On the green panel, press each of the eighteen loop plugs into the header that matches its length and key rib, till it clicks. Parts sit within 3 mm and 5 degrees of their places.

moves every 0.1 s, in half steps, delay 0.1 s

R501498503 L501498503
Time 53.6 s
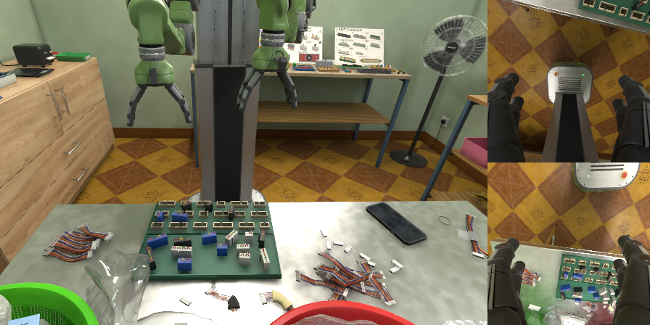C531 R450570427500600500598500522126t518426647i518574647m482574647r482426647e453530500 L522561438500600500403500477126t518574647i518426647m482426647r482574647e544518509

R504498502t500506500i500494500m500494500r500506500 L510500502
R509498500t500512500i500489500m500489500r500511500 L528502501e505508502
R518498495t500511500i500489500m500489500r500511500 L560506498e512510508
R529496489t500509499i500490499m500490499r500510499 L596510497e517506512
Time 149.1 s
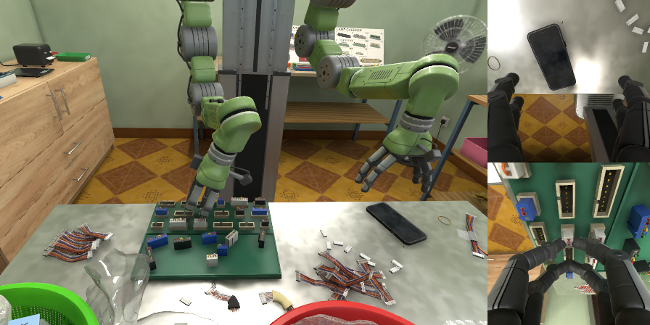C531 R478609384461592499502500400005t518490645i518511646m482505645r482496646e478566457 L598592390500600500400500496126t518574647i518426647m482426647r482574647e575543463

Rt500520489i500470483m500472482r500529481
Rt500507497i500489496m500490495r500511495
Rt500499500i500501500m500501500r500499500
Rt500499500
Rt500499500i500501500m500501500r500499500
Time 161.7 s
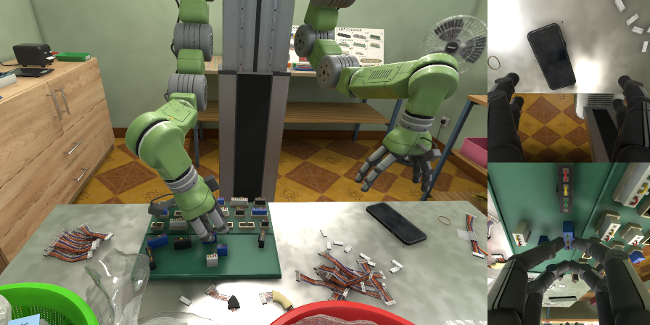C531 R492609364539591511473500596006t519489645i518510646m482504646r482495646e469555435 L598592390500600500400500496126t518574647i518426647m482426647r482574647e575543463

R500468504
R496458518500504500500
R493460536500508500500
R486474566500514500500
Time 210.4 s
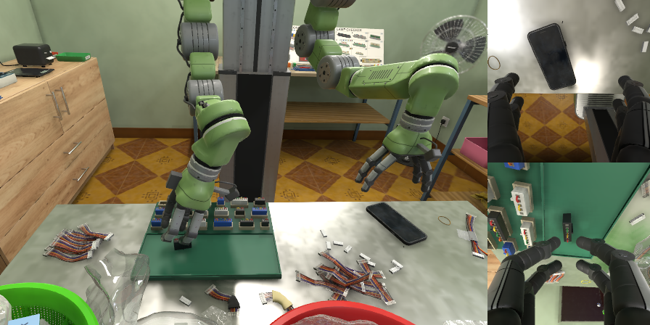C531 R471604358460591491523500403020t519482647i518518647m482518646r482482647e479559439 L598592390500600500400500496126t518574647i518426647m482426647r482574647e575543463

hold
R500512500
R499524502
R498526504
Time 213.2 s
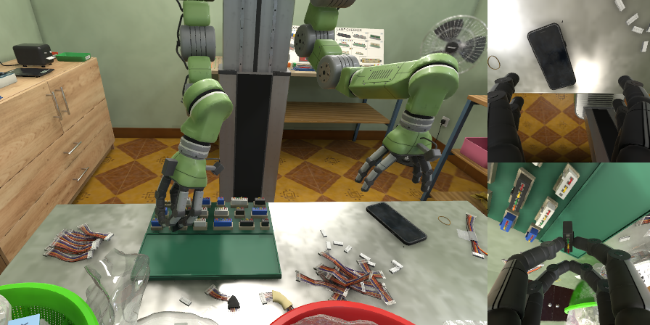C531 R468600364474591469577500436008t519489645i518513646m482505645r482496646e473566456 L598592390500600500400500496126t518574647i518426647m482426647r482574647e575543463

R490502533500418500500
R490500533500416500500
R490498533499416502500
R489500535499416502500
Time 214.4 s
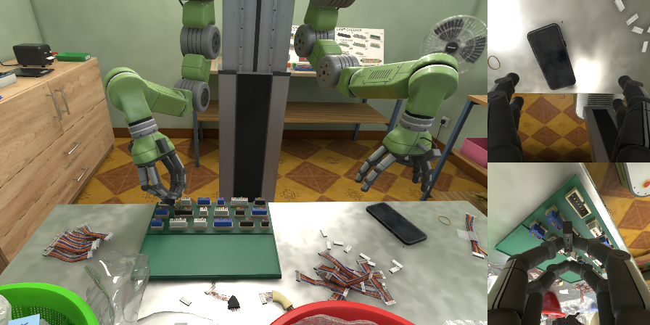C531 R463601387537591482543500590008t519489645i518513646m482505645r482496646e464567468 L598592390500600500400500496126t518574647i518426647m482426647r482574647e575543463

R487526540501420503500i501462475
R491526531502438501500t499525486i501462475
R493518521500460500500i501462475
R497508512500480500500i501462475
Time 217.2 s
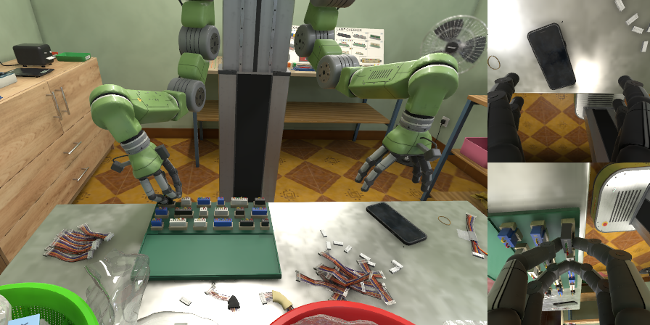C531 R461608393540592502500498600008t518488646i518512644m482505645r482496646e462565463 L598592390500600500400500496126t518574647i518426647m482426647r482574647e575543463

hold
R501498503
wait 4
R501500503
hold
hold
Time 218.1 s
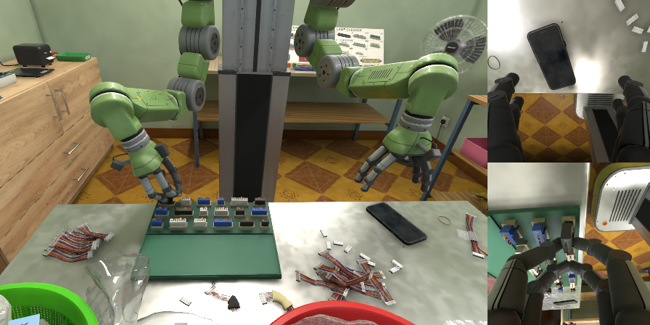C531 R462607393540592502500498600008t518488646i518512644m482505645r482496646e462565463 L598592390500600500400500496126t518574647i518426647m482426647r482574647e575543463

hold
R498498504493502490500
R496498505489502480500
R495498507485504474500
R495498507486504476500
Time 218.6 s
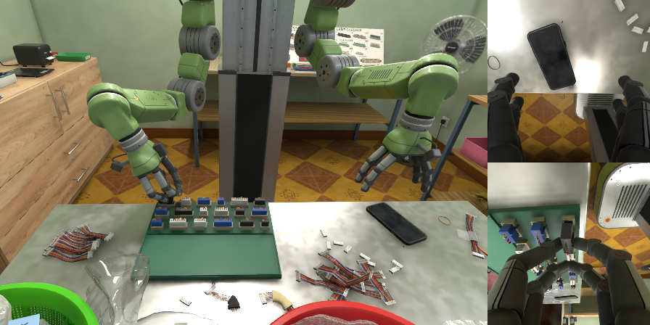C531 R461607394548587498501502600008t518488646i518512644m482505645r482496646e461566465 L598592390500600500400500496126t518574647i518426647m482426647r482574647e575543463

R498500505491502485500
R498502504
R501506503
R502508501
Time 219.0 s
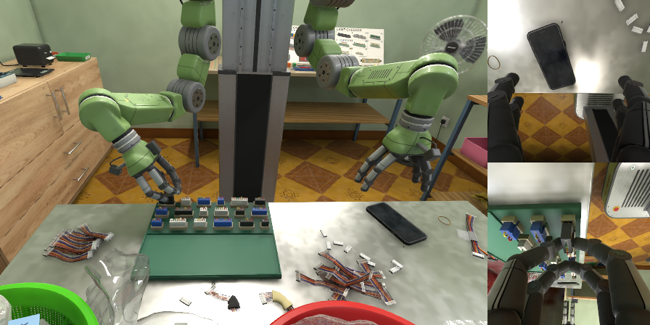C531 R461607394556582492502508600008t518488646i518512644m482505645r482496646e461567467 L598592390500600500400500496126t518574647i518426647m482426647r482574647e575543463

R502508501
R501508503
hold
hold
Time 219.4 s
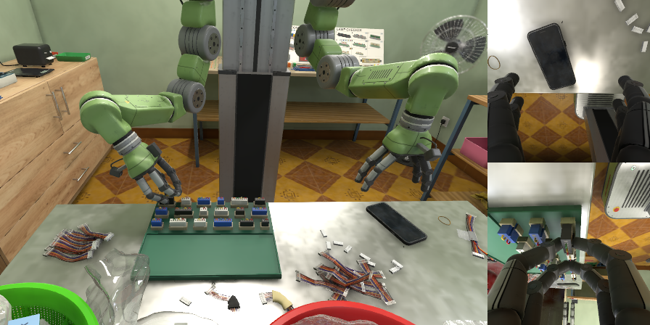C531 R461609394556583492502508600008t518488646i518512644m482505645r482496646e461567467 L598592390500600500400500496126t518574647i518426647m482426647r482574647e575543463

hold
Rt500514494i500480491m500480490r500520489
Rt500499500i500499500m500499500r500501500
Ri500501500m500501500r500499500
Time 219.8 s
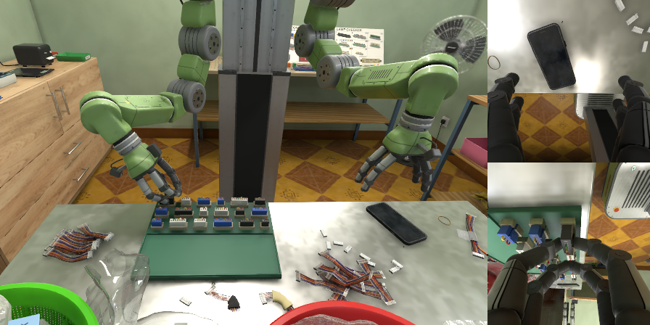C531 R461609394556583492503508600009t518488646i518512644m482506646r482495646e461567467 L598592390500600500400500496126t518574647i518426647m482426647r482574647e575543463

Rt500499500i500501500
Rt500499500i500501500m500501499r500499499
Rt500498500i500502500m500502500r500498500
Rt500495500i500506501m500509500r500492500
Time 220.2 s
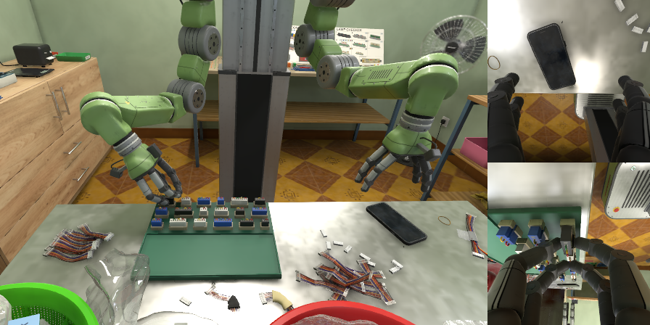C531 R461609394556583492502507600014t518485646i518515645m482508646r482493646e461567467 L598592390500600500400500496126t518574647i518426647m482426647r482574647e575543463

Ri500507501m500509501r500490500
Rt501498500i500504501
Rt501501500i500501501r500495500
R500492500502498505500i500498501m500502500
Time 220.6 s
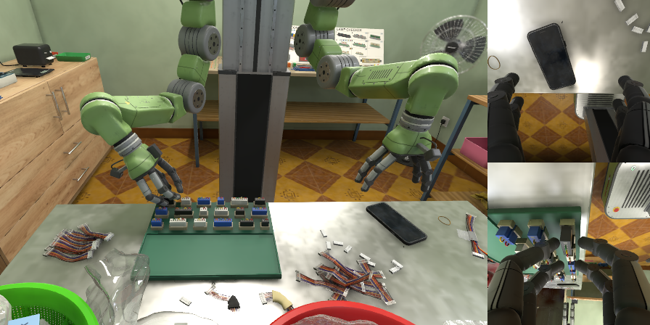C531 R461609394556583492502507600024t518481646i518521646m482516646r482484646e461567467 L598592390500600500400500496126t518574647i518426647m482426647r482574647e575543463

R502480501505496513500
R503470499508494521500m500501500
R503468499511492525500
R503474499508494521500t500499500
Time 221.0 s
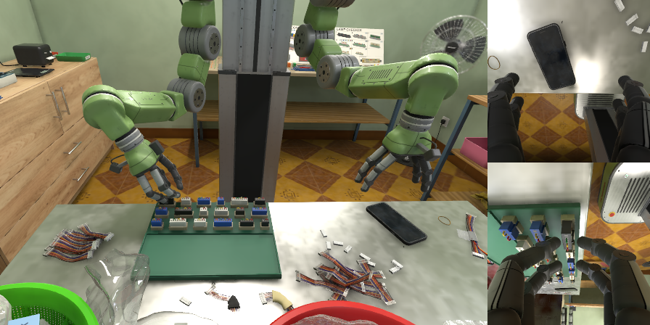C531 R461605394547588498499503600020t519482646i518519647m482518646r482482646e462565464 L598592390500600500400500496126t518574647i518426647m482426647r482574647e575543463

R502486501
hold
hold
Rt500504500i500495500m500496500r500504500
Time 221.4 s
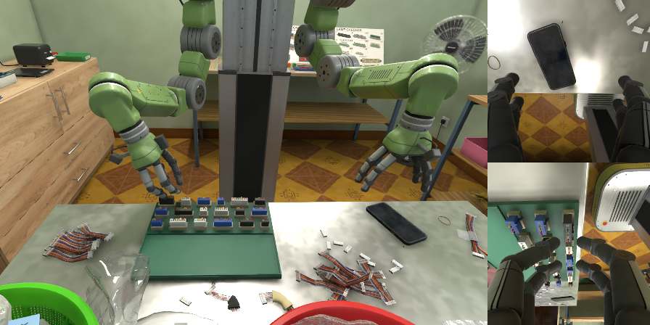C531 R461603394541591501497501600021t519481646i518519647m482518646r482482646e462563464 L598592390500600500400500496126t518574647i518426647m482426647r482574647e575543463

hold
Rt500504500i500495500m500495500r500504500
Rt500504500i500495500m500495500r500504500
Rt500504500i500495500m500495500r500504500
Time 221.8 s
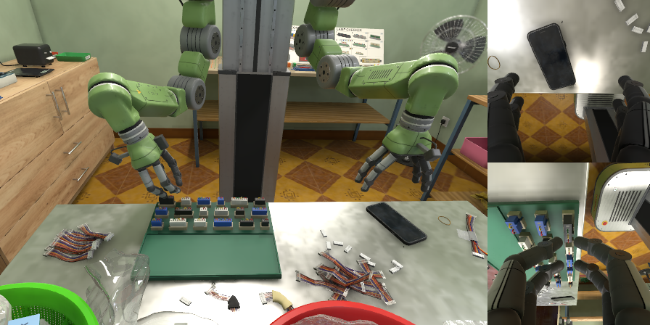C531 R461603394541591501497500600012t519486646i518513647m482513646r482486646e462563464 L598592390500600500400500496126t518574647i518426647m482426647r482574647e575543463

Rt500504500i500495500m500495500r500504500
Rt500504500i500495500m500495500r500504500
Rt500504500i500495500m500495500r500504500
Rt500504500i500496500m500496500r500504500
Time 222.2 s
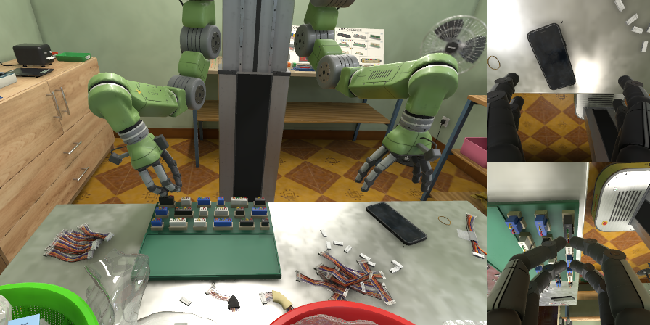C531 R461603394541591501497501600002t519491646i518508647m482508647r482490646e462563464 L598592390500600500400500496126t518574647i518426647m482426647r482574647e575543463

Rt500504500r500504500
R501504503t500506497i500489495m500490495r500510496
R501512503t500510495i500484492m500485492r500514493
R501518503t500504499i500493497m500493498r500505498
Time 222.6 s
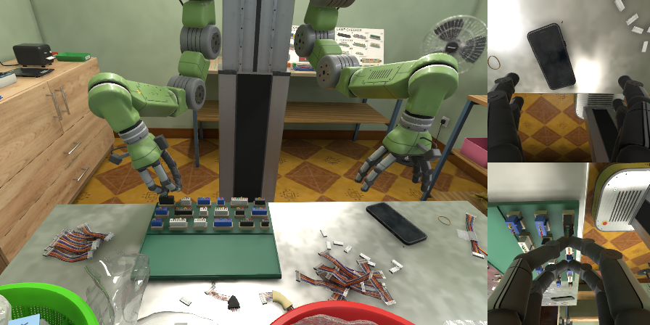C531 R461604394541591501497500600000t519494646i518505647m482505646r482494646e462564464 L598592390500600500400500496126t518574647i518426647m482426647r482574647e575543463

R501520503t500503499m500494498r500505498
R503522503t500505498i500491496m500490496r500508496
R504526506i500492497r500509496
R502526505503500499500i500493498
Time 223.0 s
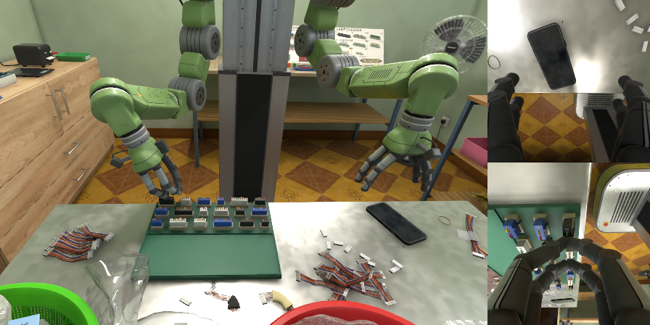C531 R462606394540592500497501600000t518494646i518503645m482505647r482493646e463565464 L598592391500600500400500496126t518574647i518426647m482426647r482574647e575543463

Ri500493498
R502512505t500503499i500496499m500495498r500504498
R500502504t500499500i500499500m500499500r500501500
R498494504i500501500m500501500r500499500
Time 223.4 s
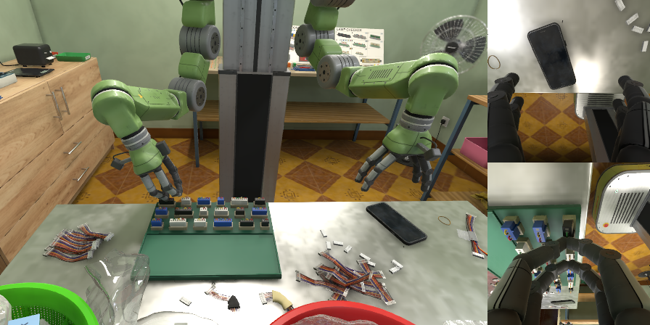C531 R462607394540592500497501600000t518494646i518502645m482505647r482493647e463565464 L598592391500600500400500496126t518574647i518426647m482426647r482574647e575543463

R497486501t500498500i500502500m500502500r500499500
R499484502t500497501i500503500m500502500r500498500
Rt500494500i500507500m500507499r500495499
Rt500492500i500511501m500510500r500492500
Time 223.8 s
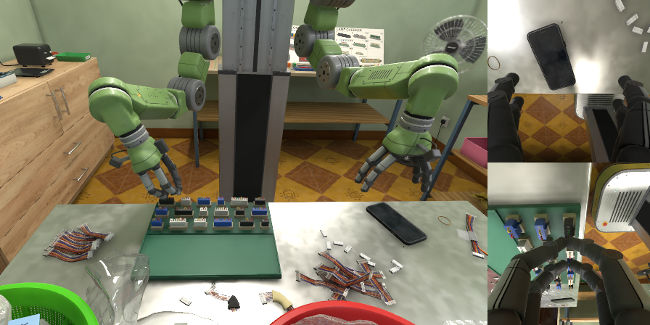C531 R461604394541591501497500600000t518490647i518505645m482507647r482491647e462564463 L598592390500600500400500496126t518574647i518426647m482426647r482574647e575543463

Ri500510501m500509500r500493500
R500498500i500507501m500505500
R500496500
R499486502t500494500i500507501m500506500r500494500
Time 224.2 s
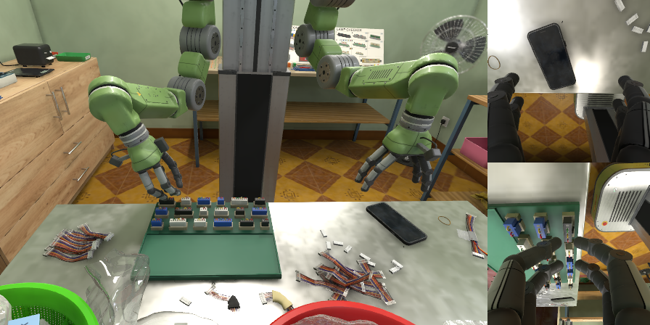C531 R461604394541591501497500600016t518483647i518515646m482516647r482484647e462564463 L598592390500600500400500496126t518574647i518426647m482426647r482574647e575543463

R501474503t500488500i500512500m500512500r500488500
R501462503t500485500i500515500m500515500r500485500
R498456504
R492450503501508503500
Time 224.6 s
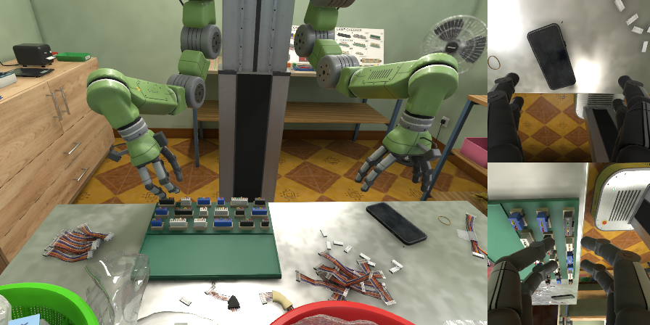C531 R461598394541591501497500600043t518470647i518529647m482529647r482471647e462559463 L598592390500600500400500496126t518574647i518426647m482426647r482574647e575543463

R484448506501518507500i500503500
R468464508502536514500e504478519
R450488509504552521500e507494525
R441500509505562524500e507504523
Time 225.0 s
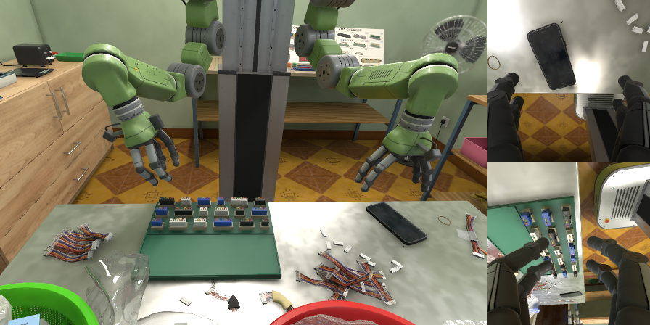C531 R456590394533594495516500599050t518467647i518533647m482533647r482467647e463554467 L598592390500600500400500496126t518574647i518426647m482426647r482574647e575543463

R439502510507562523500e504506515
R453502508508550517500
R470502504506532511500
R486500502504514506500
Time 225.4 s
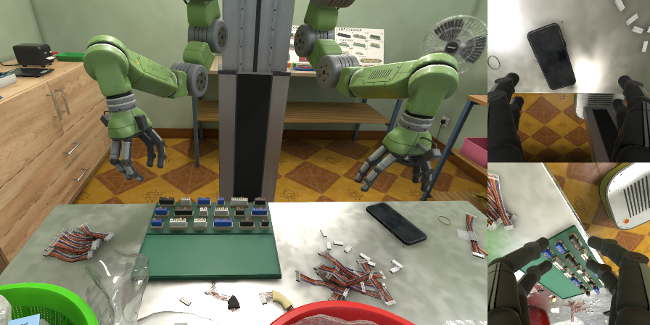C531 R445591396517598490553500585050t518467647i518533647m482533647r482467647e463555469 L598592390500600500400500496126t518574647i518426647m482426647r482574647e575543463

R495498502501504503500
hold
hold
R510500502499492497500t500502500i500498500m500498500r500502500
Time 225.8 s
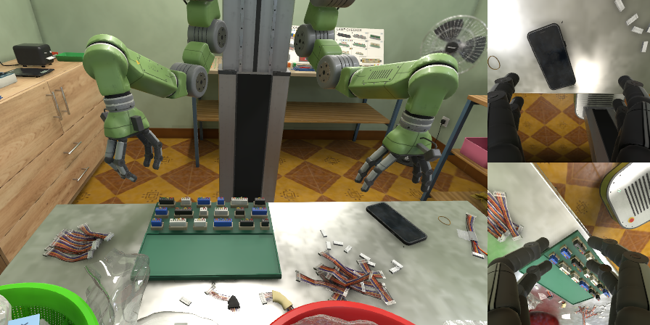C531 R443591396514598490556500583050t518467647i518533647m482533647r482467647e463555468 L598592390500600500400500496126t518574647i518426647m482426647r482574647e575543463

R520500500496480494500t500508500i500492500m500492500r500508500
R538508497493460486500t500512500i500488500m500488500r500512500
R554522496491444481500t500512500i500488500m500488500r500512500
R562546494493438477500t500504499i500494499m500493499r500507499
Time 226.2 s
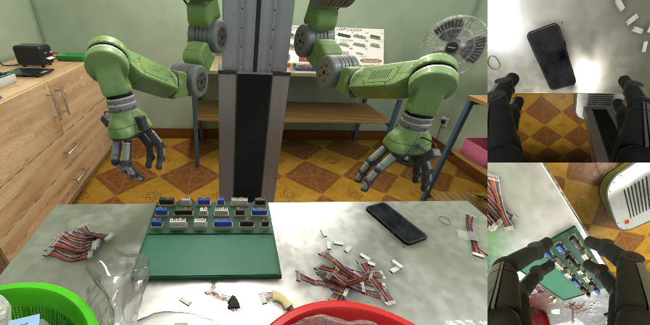C531 R449592395523597491538500592032t518477647i518524647m482524647r482476647e464555468 L598592390500600500400500496126t518574647i518426647m482426647r482574647e575543463

R557562495493440475500t500513495i500481493m500480493r500520493
R544554495496452481500t500502499i500498499m500497499r500503499
R528536497497470488500t500508498i500489497m500489496r500511496
R513516501499486493500t500496502i500507503m500508503r500492503
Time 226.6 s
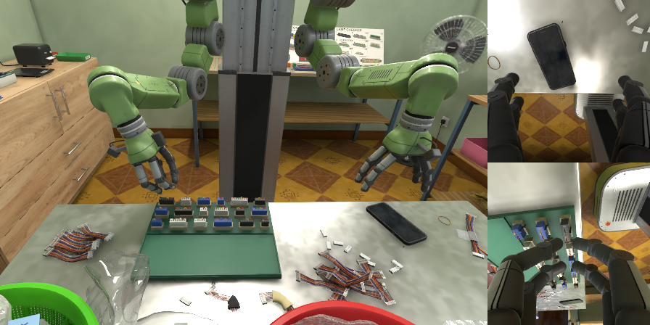C531 R460603394539592500500500600012t518485644i518513644m482512644r482488644e463557465 L598592390500600500400500496126t518574647i518426647m482426647r482574647e575543463

Rt500496502i500506503m500507503r500493503
R498498504500500500500
R499500502t500498501
R500502500
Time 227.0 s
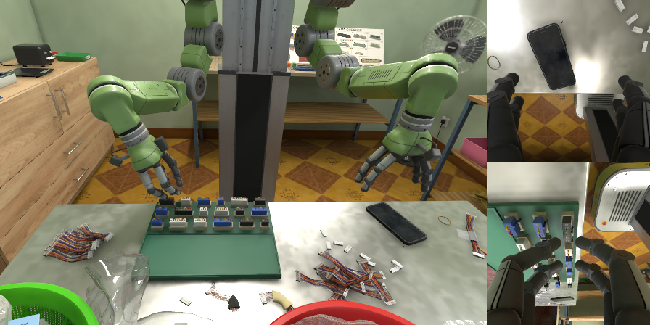C531 R461604394541591501496500600020t518482646i518518646m482518647r482482646e463557465 L598592390500600500400500496126t518574647i518426647m482426647r482574647e575543463

R500512500
R499524502
R499524502
R499516502
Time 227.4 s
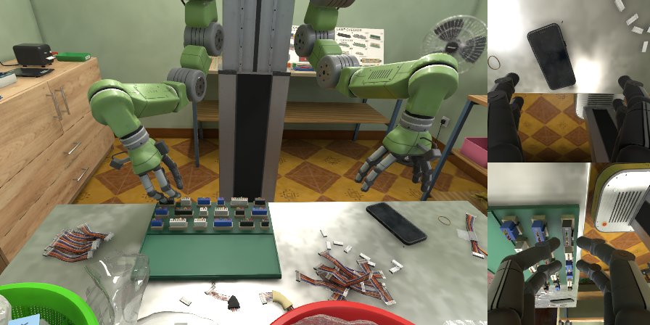C531 R461608394541591502496500600020t518482646i518518647m482518647r482482647e463558465 L598592390500600500400500496126t518574647i518426647m482426647r482574647e575543463

hold
hold
hold
R501500503t500502500i500497500m500497500r500503500
